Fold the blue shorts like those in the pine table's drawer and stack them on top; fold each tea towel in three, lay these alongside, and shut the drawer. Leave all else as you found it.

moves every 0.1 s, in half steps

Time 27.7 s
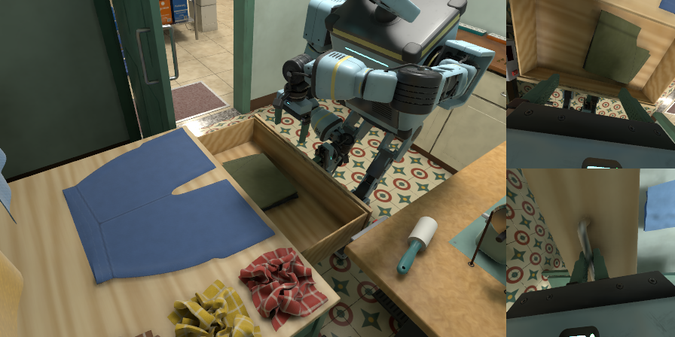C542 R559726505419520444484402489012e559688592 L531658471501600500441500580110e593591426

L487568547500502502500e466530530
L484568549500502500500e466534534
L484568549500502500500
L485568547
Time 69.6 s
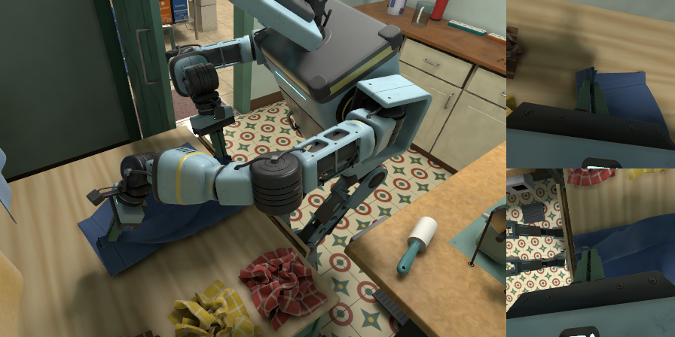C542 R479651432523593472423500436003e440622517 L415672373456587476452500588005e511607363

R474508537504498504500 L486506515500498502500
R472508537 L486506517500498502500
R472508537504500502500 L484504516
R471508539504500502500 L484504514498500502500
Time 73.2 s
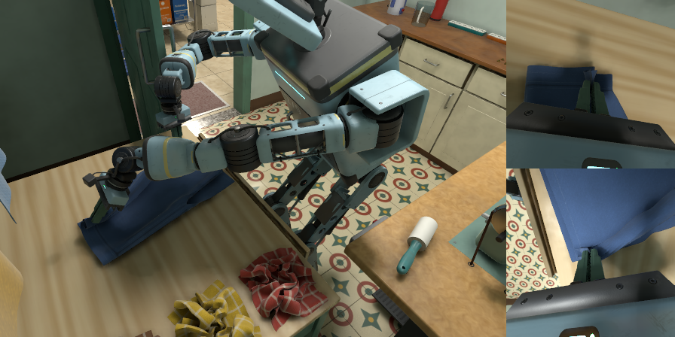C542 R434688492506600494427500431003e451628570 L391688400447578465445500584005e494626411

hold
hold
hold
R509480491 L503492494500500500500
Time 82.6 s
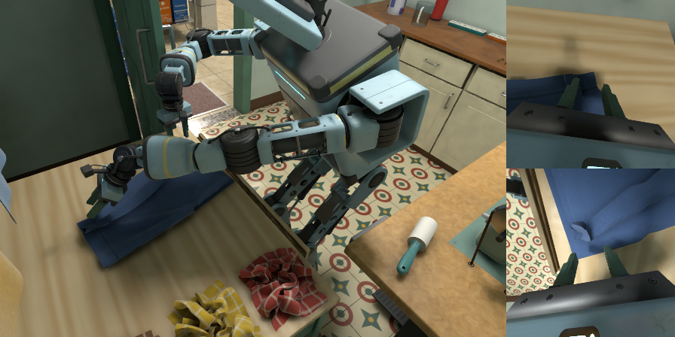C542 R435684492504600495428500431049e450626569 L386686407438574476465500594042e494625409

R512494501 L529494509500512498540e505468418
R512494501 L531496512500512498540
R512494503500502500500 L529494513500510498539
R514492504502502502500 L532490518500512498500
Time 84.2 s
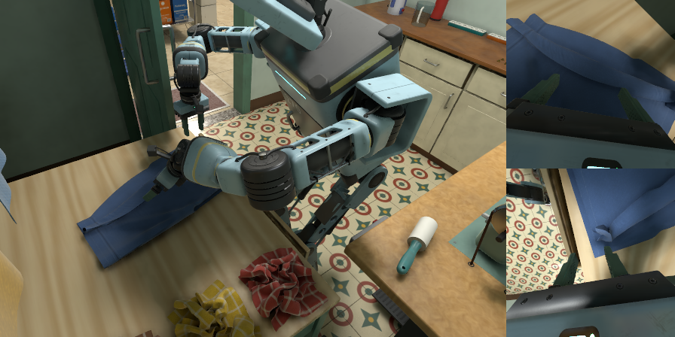C542 R449677495500600500423500436049e450622572 L429684431441579520533500595110e508610368

L538528537500528498500
L533526532500526500500
L520524518500514500500
L507520505
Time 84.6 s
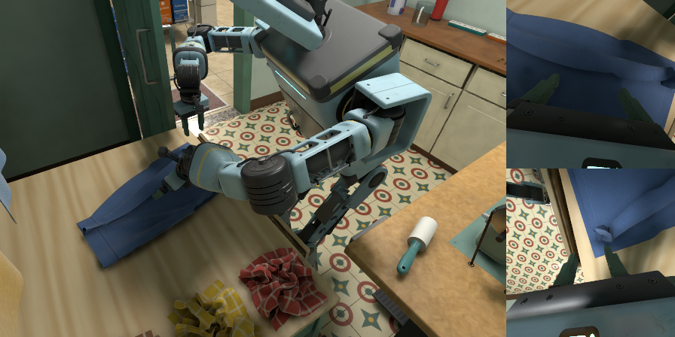C542 R449677495500600500423500436049e450622572 L435690438446579529548500588110e508613367

L500520500
L498520500
L500520500
L498516502
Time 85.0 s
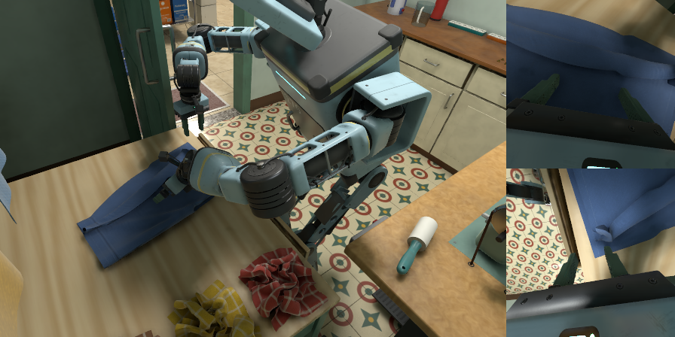C542 R449677495500600500423500436049e450622572 L435694438446579529548500588110e508616368

L487510509
L474504515e481494526
L470500519
L470498519
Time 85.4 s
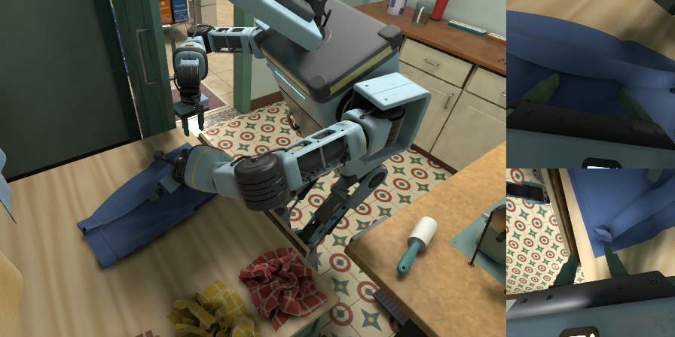C542 R449677495500600500423500436049e450623572 L431695440446579529548500588110e505616372

L472498519
L472500519
L470500517
L470500519
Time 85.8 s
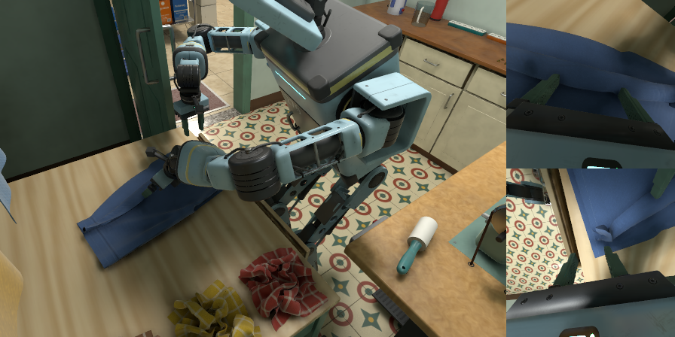C542 R449677495500600500423500436049e450623572 L424695444446579529548500588110e501616379

L472500519
L472500519
L470498517
L472500519
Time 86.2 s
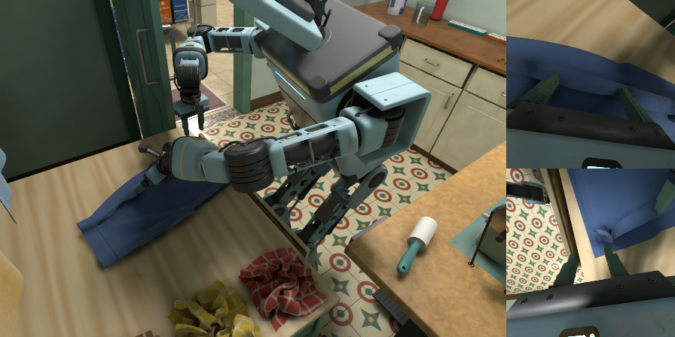C542 R449677495500600500423500436049e450623572 L417695448446579529548500588110e498617385

L472500519e488500535
L472500519
L470498517
L470500517
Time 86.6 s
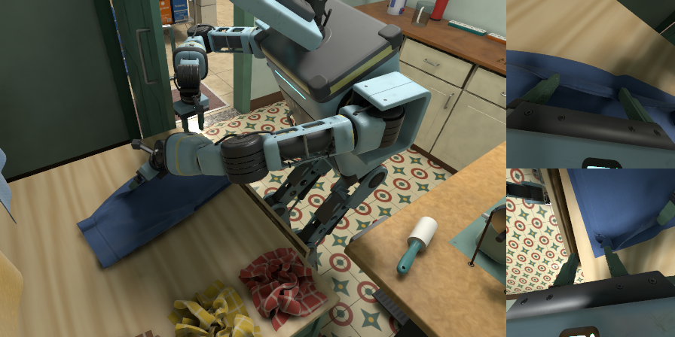C542 R449677495500600500423500436049e450622572 L412695452446579529548500588110e496618393

L470500517
L472500519
L472500519
L470500519
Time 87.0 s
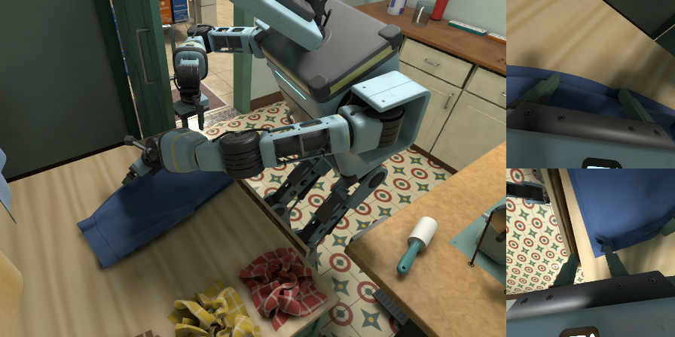C542 R449677495500600500423500436049e450622572 L405695456446579529548500588110e494622400

L470502517
L472494515
L485474510
L496452504
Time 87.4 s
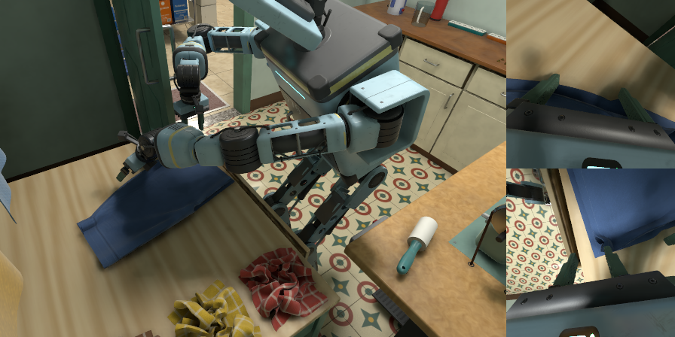C542 R449677495500600500423500436049e450622572 L400692459446579529548500588110e494624408

L500440498e492452481
L500446498
L500468500
hold
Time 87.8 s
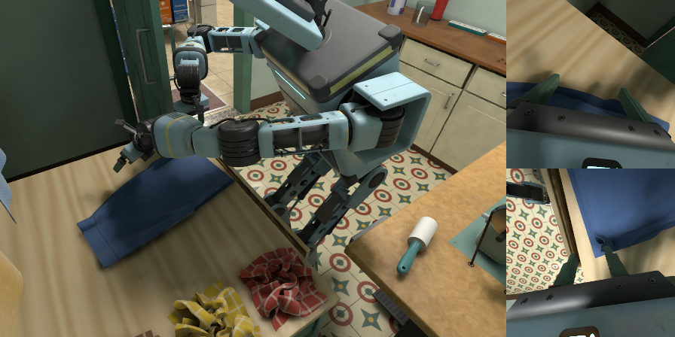C542 R449677495500600500423500436049e450623572 L400683459446579529548500588110e493616405

L500500500
hold
R498500498500500500525 L507498495498502498465
R495498493502500500500 L531494473495506493500
R491498489 L556490452491508489500
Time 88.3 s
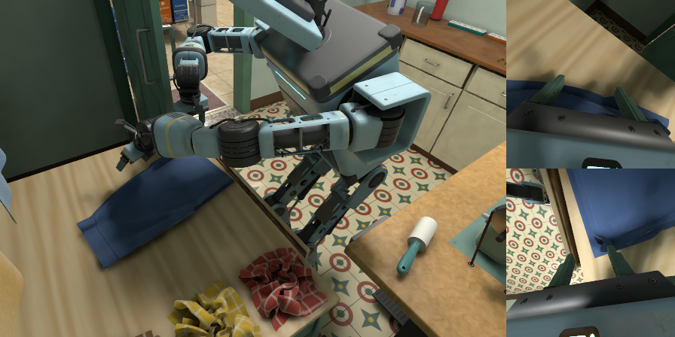C542 R448677494500600501423500436068e450623571 L403682457448581529549501587085e493615401

R492498485504498502500 L569488440490510485500
R491498487504498504500 L571488440490512483500e520460428
R489498489504498504500 L569488440490512483500
R489498487504498502500 L569488440490512485500
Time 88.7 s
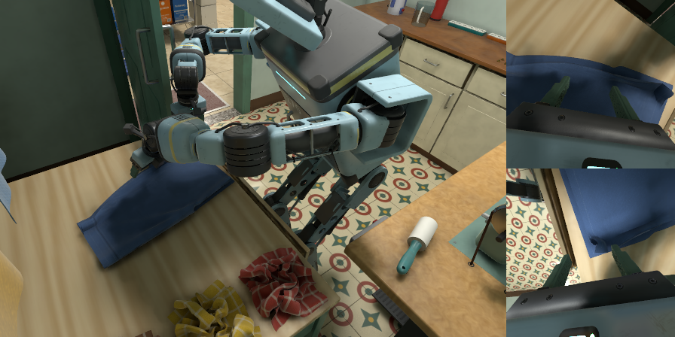C542 R446676492498600503423500436074e448623567 L416680446458587527555501583075e498606385

R489498487504498502500 L571488440490512485500
R489498487504498502500 L571488440488512483500e528468447
R489498487504498502500 L571488440488512483500e530466451
R486498482504498504500 L567488445490510485500e529474455
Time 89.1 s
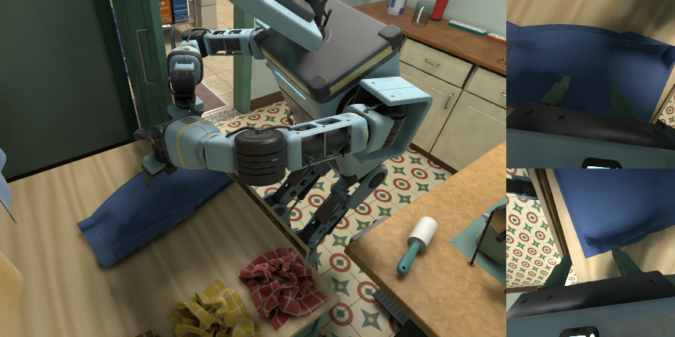C542 R444676489496600506425501434074e446623562 L433677432472593522563501578075e504600373

R465498468504498504500 L549492459491508487500e522482470
R449502454506498505500 L531500475493508489500
R439502449506498505500 L520502482493506491500
R440502447504498504500 L520504484493506493500
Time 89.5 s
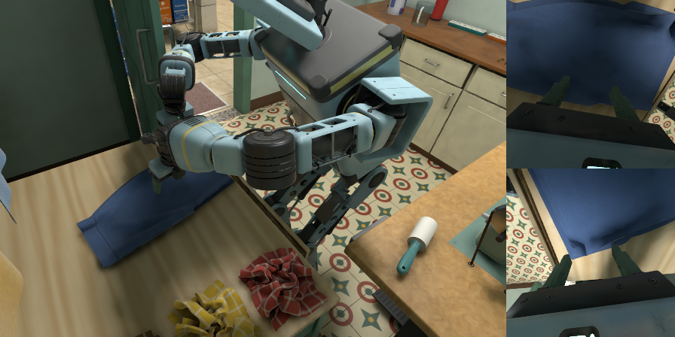C542 R436676481493599509425501433074e442623552 L440676426480596519567500574075e507597369

R440500447504498504500 L522500484493506493500
R440500447506498505500 L522500482493506493500
R440502447505498507500 L520500482493506493500
R440502447503498506500 L520502484493506493500
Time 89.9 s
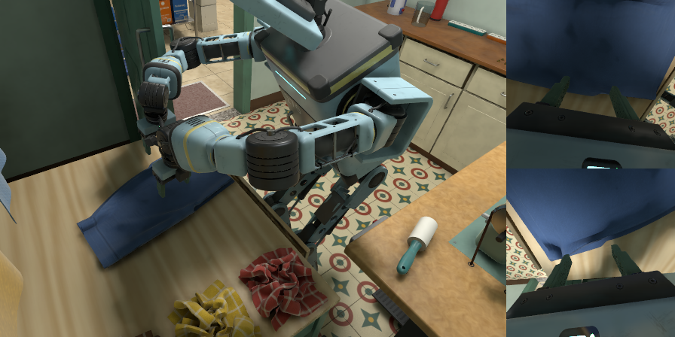C542 R423676470490599512426501432074e440623537 L445676422485598514570500571075e509596367

R440502447503498506500e494488431 L520500486493504493500
R447500452504498504500e497486435 L518500486495504493500
R467500470 L511500491
R489500491500500502500 L504500496
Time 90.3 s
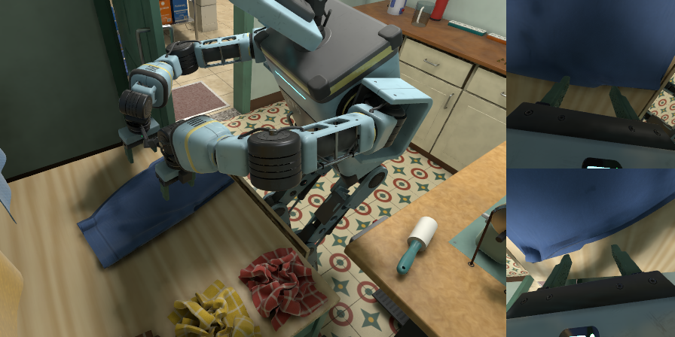C542 R412676459487598515427501431074e439621525 L449676419490599511573500569075e509595366

hold
hold
R496518504498496500486 L502520498498500498500
R493538505498492498500 L502538496496500498500e491514509
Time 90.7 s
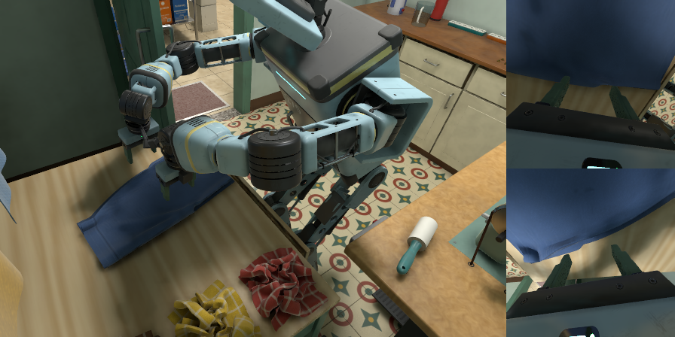C542 R411677459486598514428500431072e439622525 L449677419491599510573500569075e509596366

R493550509496492498500 L504546496494500497500e486516515
R493546509496492498500 L502542496496500498500e491514511
R493544509496490498500 L502544496496500498500e493522507
R495544507496490498500 L504544496496500498500e491524509
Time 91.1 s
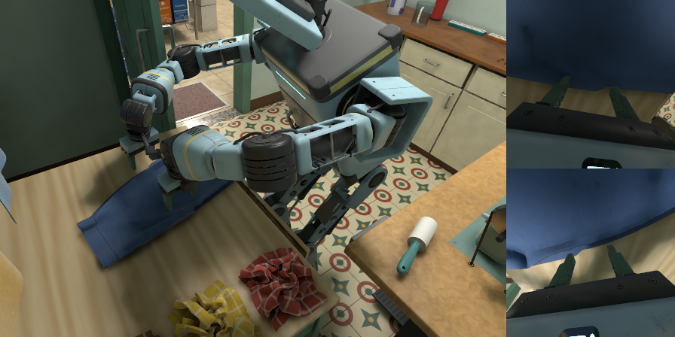C542 R409688461487599511433500426060e440626528 L450687418493599507573500569075e507600369

R495536506 L502536496
R498526504 L500524498
R500520500 L500520500
R500518500 L500518500
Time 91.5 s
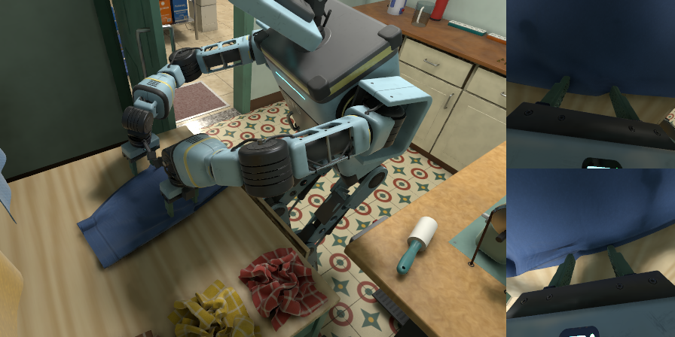C542 R409694462488599510435499424060e441629528 L450694417494600506573501569075e506604370

R500512500 L500512500
hold
hold
hold
R500504500 L500504500
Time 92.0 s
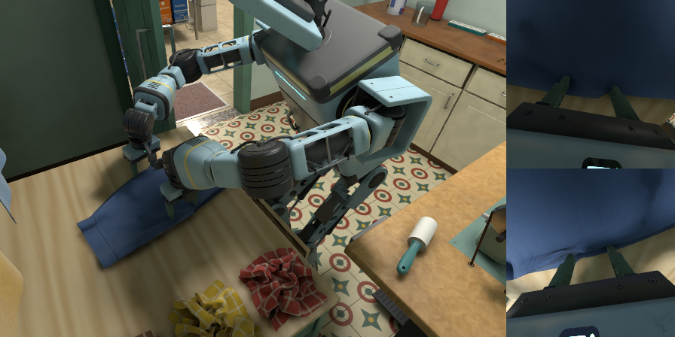C542 R409695462488599510435499424060e441630528 L450695418494600506573501569075e506605370

R500506500 L500506500
R500506500 L500508500
R498504500 L498506500
R498504500 L500508500
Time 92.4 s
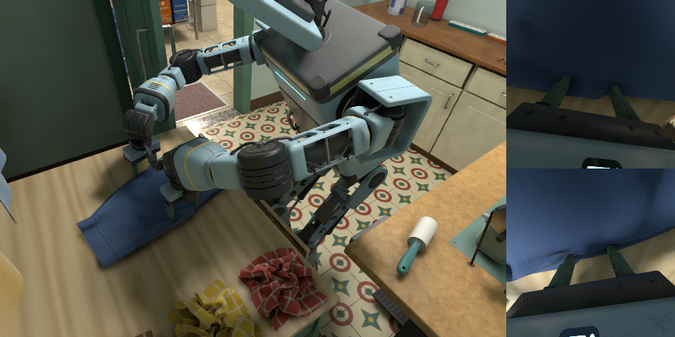C542 R409696462488599510435499424060e441630528 L450696418494600506573500569075e506606370

R500506500 L500508500
R500506500 L500508500
R500506500 L500506502
R500506500 L500506502
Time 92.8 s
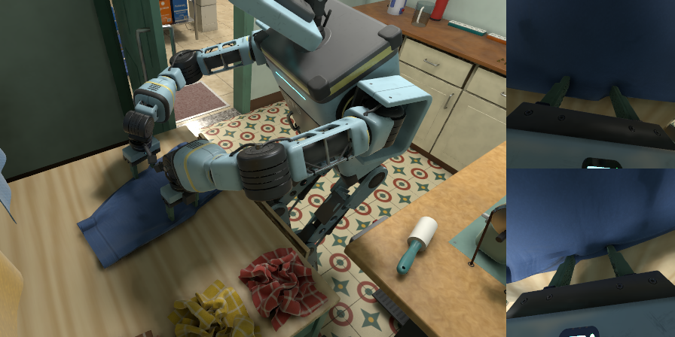C542 R409697462488599510435499424060e441631528 L450698418494600506573501569075e505607370

R500506500 L500506500
R498506500 L500508500
L500508500
R500506502 L498508502
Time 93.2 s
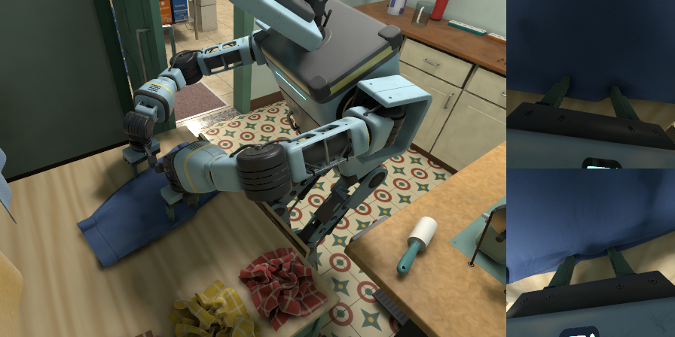C542 R408698462488599510435500424060e442631528 L450699418493600506572501569075e505607370

R500506502500500500500
hold
R498506500 L500508500
hold
hold
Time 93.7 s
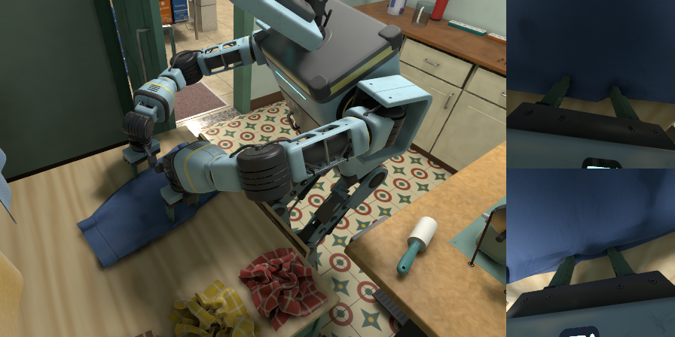C542 R408698462488599510435500424060e442631527 L450699418494600506573501569075e505608371

R498506500500500500491 L500506500500500498490
L500506500500500498490
hold
R498508502498500502503 L500508500500500500503
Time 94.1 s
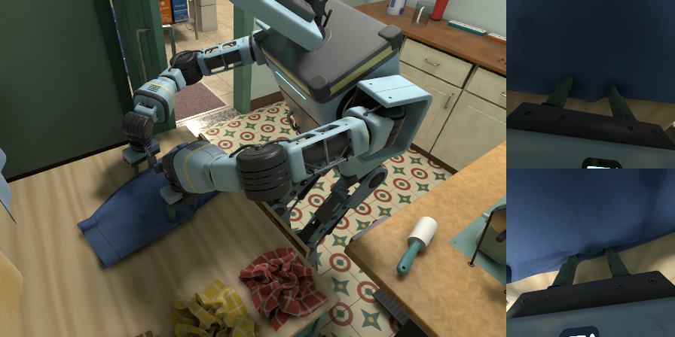C542 R408698462488599511435500424053e442631527 L450699418494600506573500569068e505608371

R498508500498500502496 L500508500500500500495
R500508502
L500506500
hold
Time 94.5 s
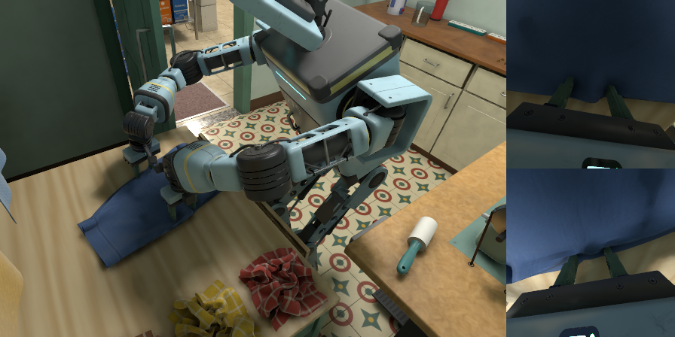C542 R408698462488599510435500424048e442631528 L450699418494600506573500569060e505608371

R498508500500500500494 L500508500500500500490
L500508500500500500490
R498506500 L500506500500500500503
hold
R498508500500500502494 L500508498500500498495
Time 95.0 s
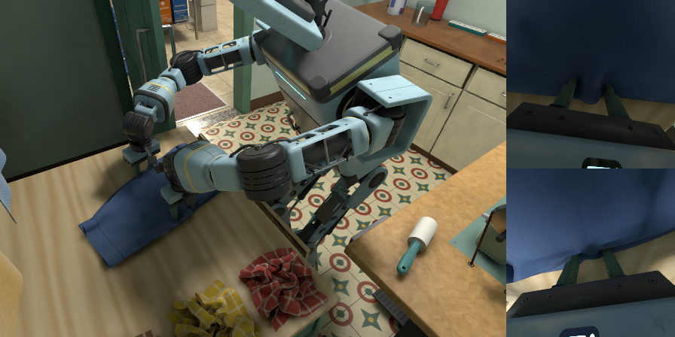C542 R409698462489599510435500424042e442631527 L450699418493600506573501569051e505608371

hold
hold
hold
R498508500498500500494 L500506500500500500492
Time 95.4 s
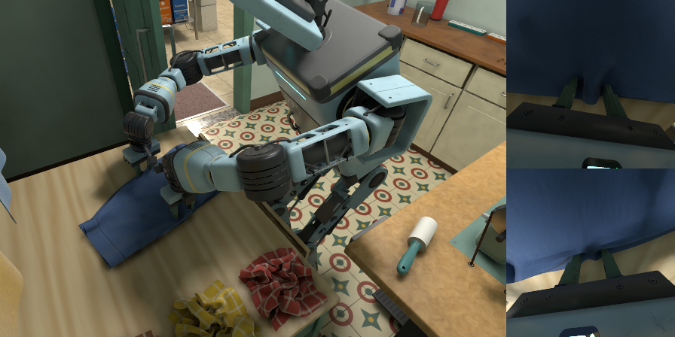C542 R409698462488599511435500424037e442631527 L450699418494600506573500569046e505608371

hold
R498508500500500502494 L500508500500500500493
hold
R498508500500500500494 L502508498500500498492
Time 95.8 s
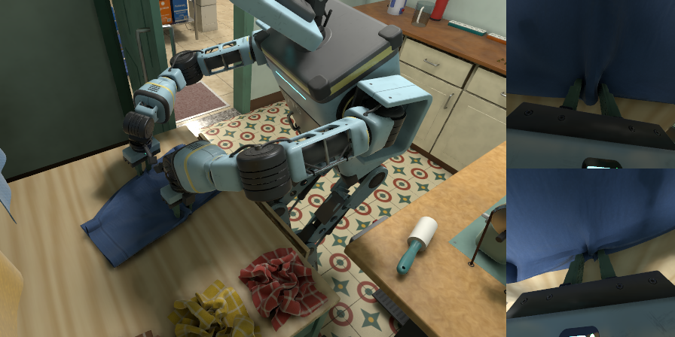C542 R408698462488599510435500424026e442631527 L450699418493600506573501569033e505608371

hold
R500508502500500500494 L500508498500500498493
hold
R500508502500502500493 L502508500500500500492
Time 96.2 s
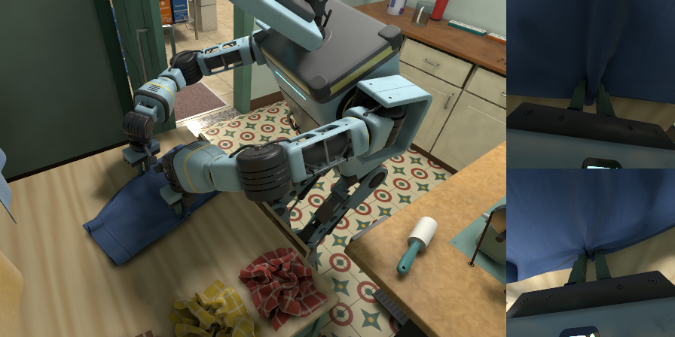C542 R408698462488599510435500424016e442631527 L450699418494600506573501568019e505608371

hold
R500508502500500500497 L502508500500500498493
L502508500500500498493
L502508500500500498494
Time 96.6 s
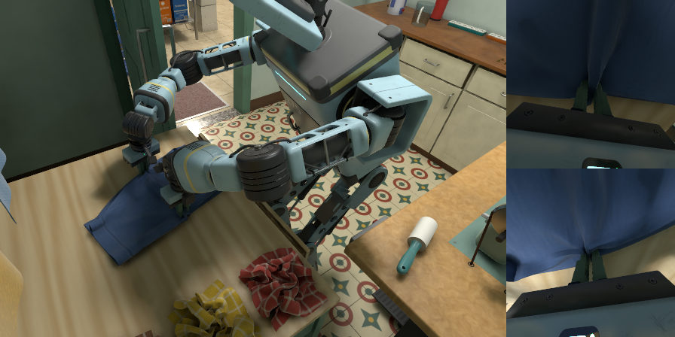C542 R408698462488599510435499424008e442631528 L450699418494600506573501568012e505608371

R500510504 L502506500500500498494
L502508500500500498494
hold
hold
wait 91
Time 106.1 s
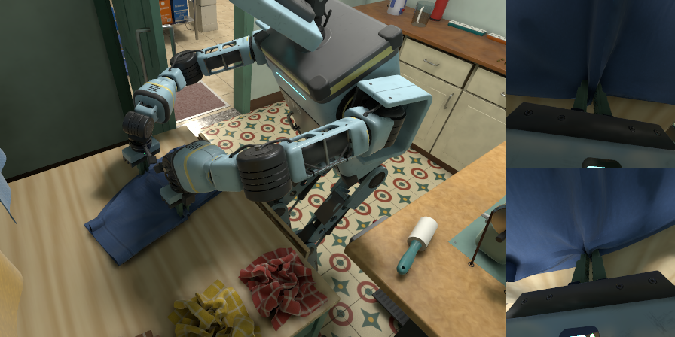C542 R408698462488599509435499424008e442631528 L450699418494600506573501568012e505608371

R502492502502502500500 L500490498
R502476502502504500500 L500474496
R502464500500506500500 L500462496502502500500
R502460498 L500458498
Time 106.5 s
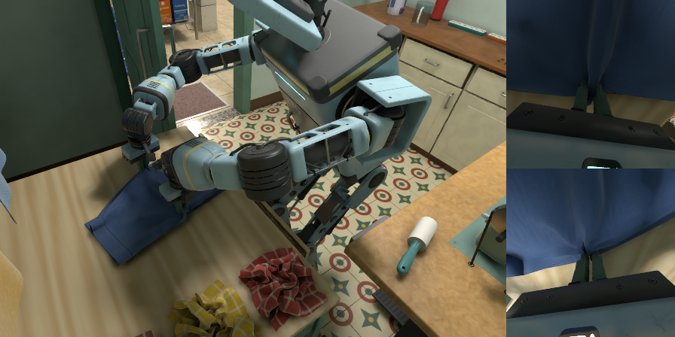C542 R408694462488599510433500426007e441630528 L450694417494600507573500568011e506605369

R502462498502504500500 L500458496
R502462498502506500500 L498460496500502500500e507470495
R502462498 L498460498502502500500
R502460500500504498500 L498458498
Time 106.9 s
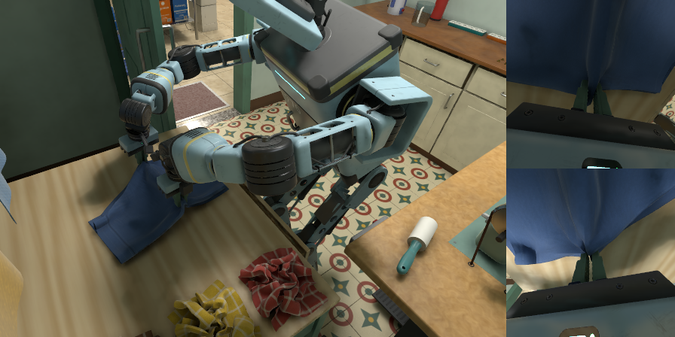C542 R409685461488599511431500428007e440626528 L450685417494600507574500567011e508600368

R502464500500506498500 L502460496502502500500
R502460498500506500500 L500460496
R502462496500504500500 L498462496
R502462498500504500500 L497460494500502500500
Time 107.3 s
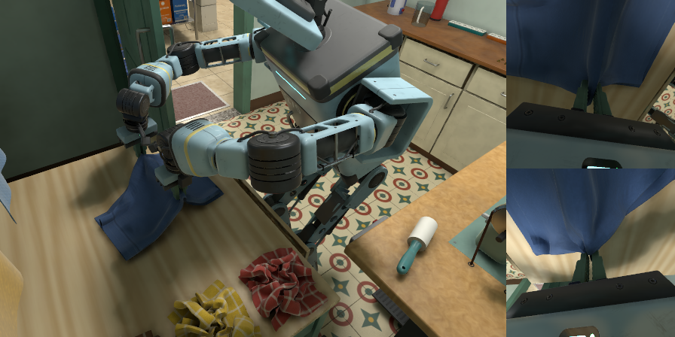C542 R410678461489599511428500430007e440623528 L450678416494599508575499566011e510596366

R502462496 L497460492
R504462496500504500500 L499462492e509476495
R504462496 L499462492502502502500e509476493
R502462498500504498500 L497462492
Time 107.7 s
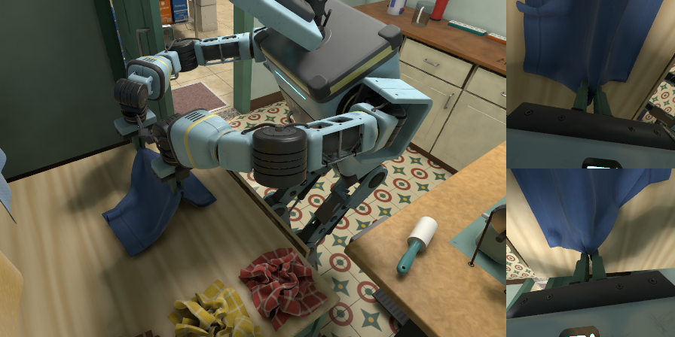C542 R410669461490599512426500432007e439619527 L449669414493599509576500565011e512591365

R502460496 L497462492
R504462496500504500500e496476496 L499462492500502500500
R502462496 L499462492
R502462496500504500500 L499460492500502500500
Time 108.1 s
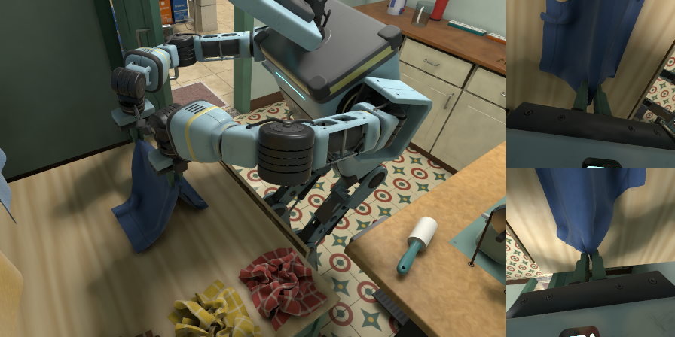C542 R411662460490599512425500434007e438615527 L449662413493599509577500564011e513588363

R502462496 L497460492502502500500
R502462496500502500500e498470496 L497462492502502500500e508480497
R504462496500504500500e498460496 L499462492
R504460496e500464498 L499460494500502502500
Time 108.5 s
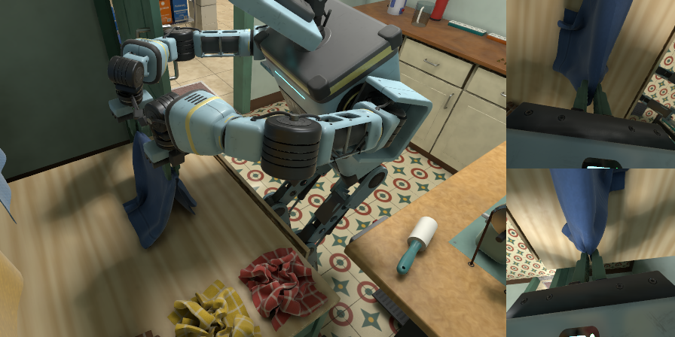C542 R411652459490599512423500436007e438608526 L448652411493599510577499563011e515584363

R504462498500504498500e500466496 L499462494
R502462498e501462494 L497462492500502500500
R502462496500504500500e502466498 L497462492502502500500
R502462496e503462494 L497460492502502500500
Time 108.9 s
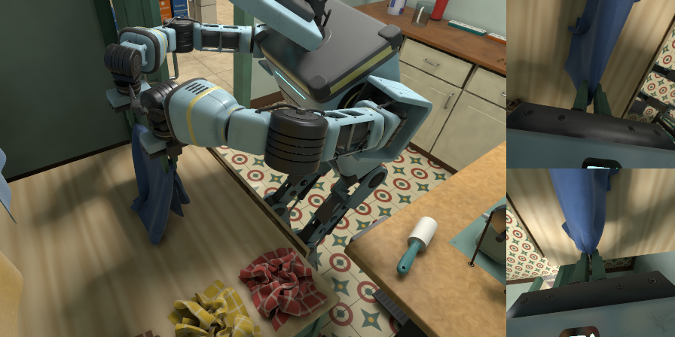C542 R412644458491599512422500438007e438601525 L447644409492599511578500562011e517581362

R502462496500504500500e504462496 L499460492500502500500
R502462496e504470496 L499464494500502500500
R502478498e502484496 L498478496
hold
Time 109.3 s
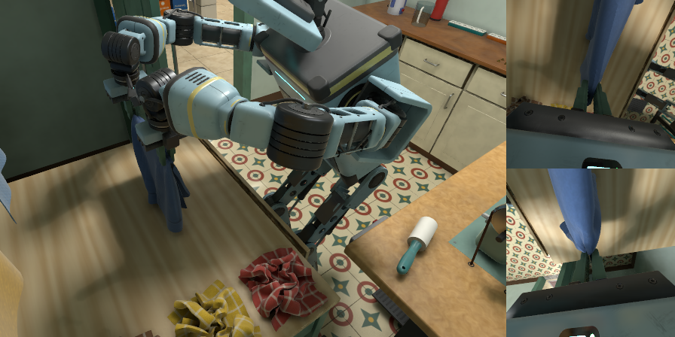C542 R413637458491599512421500439007e439595524 L447637408492599511579499561011e518579363

hold
hold
hold
hold
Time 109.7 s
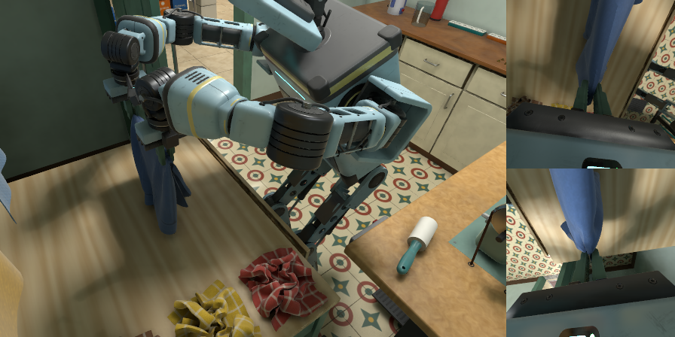C542 R413637457492599512421500439007e439595524 L447637408492599511579499561011e518579363

hold
R506514505 L506514503
R511528509 L511530507500502502500
R515536512500502500500 L515538510
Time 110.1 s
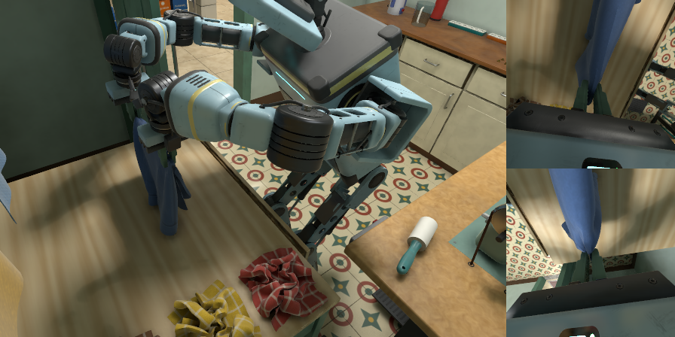C542 R414640458491599512421500439007e439596525 L448640408492599511579500561011e518580362

R513534510 L513534510
R513534510 L513534508
R513536510 L515536510
R517534512 L517534512e505506493
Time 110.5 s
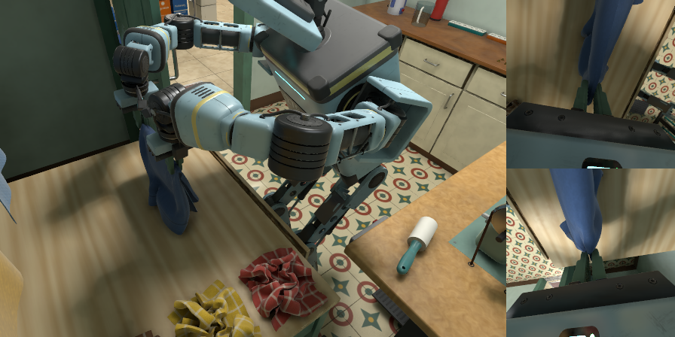C542 R417648460491599512420500440007e438601529 L451648410491599511580500560011e518583360

R520530514 L521532512e502502496
R522530517 L522530515
R522532515 L522532517
R522530515 L522530515
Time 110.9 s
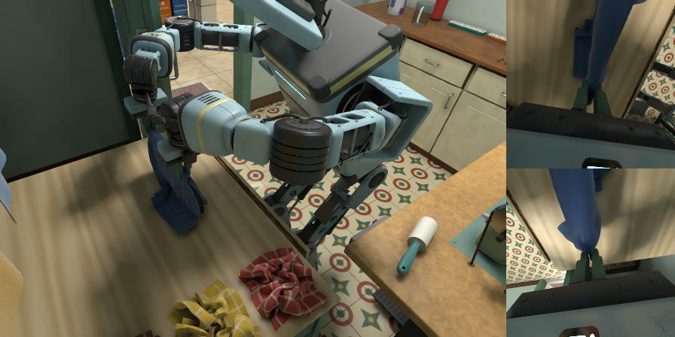C542 R421655464491599512420500440007e438604533 L456655414491599511580500560011e518584360

R524528517 L522528515
R528522519 L526520517
R530514522 L532514520
R532510522 L534510522
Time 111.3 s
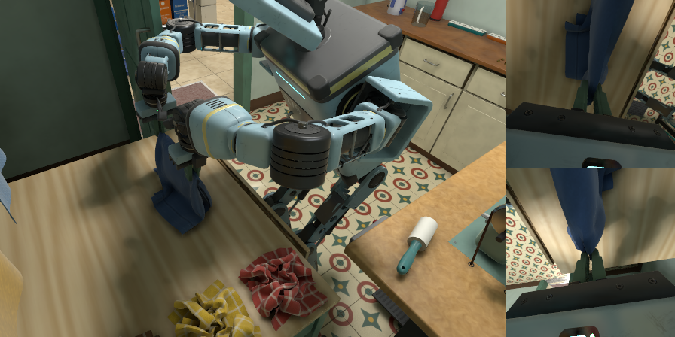C542 R427659468491599512420500440007e438607538 L461660417491599511580500560011e519586359

R532510522 L532510522e502494500
R532510522e503500525 L532510522e502490502
R530508520e503498525 L530508520
R519504512 L519504512
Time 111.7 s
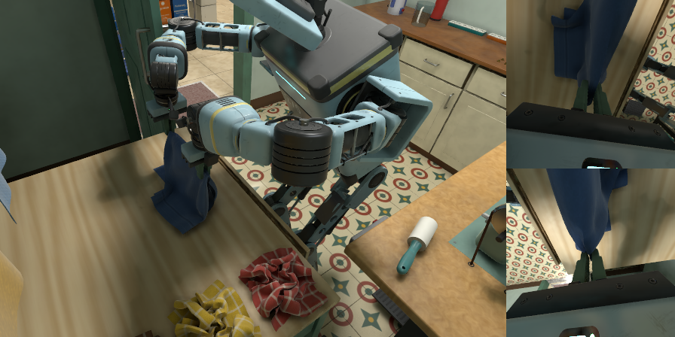C542 R434661472491599511420500440007e439607543 L468662422491599511580500561011e519584359

hold
hold
L500500500
R500500500
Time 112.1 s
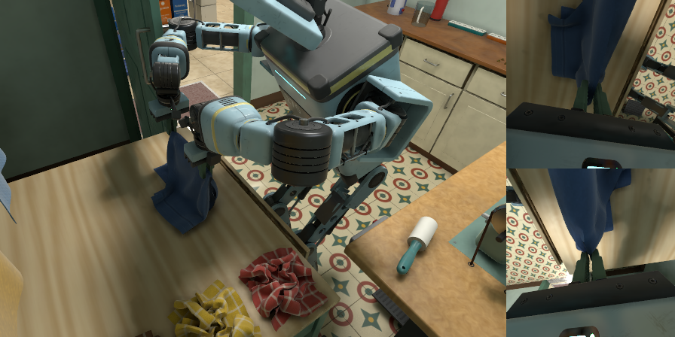C542 R434662473491599512420500440007e439607543 L469662422491599511580500560011e519584359

hold
hold
hold
Re500514502
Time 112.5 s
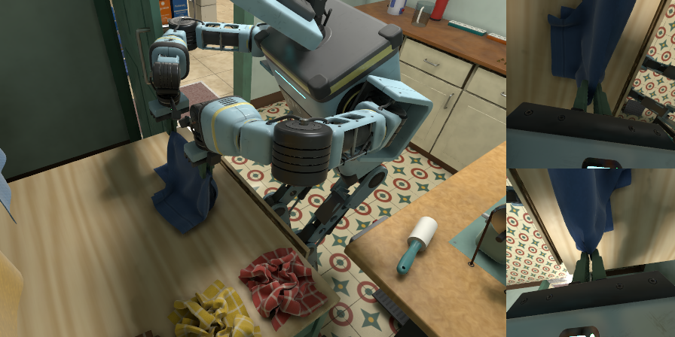C542 R434662473491599512420500440007e439607543 L469662423491599511580500560011e519584359

Re500536498
Re502550498
Re504552496
Re507554495
